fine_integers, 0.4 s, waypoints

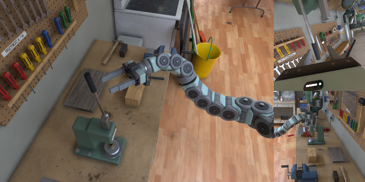R 857 14 468, 69 72 -1, -72 69 10, 64. Base. Camera 632 459 1057, 14 -59 -79, -97 -24 1
85654,1404,46759,-5613,15253,7022,6424,0,0,0

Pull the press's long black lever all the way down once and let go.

91616,3919,50353,-5893,13908,7698,2424,15,-15,-1
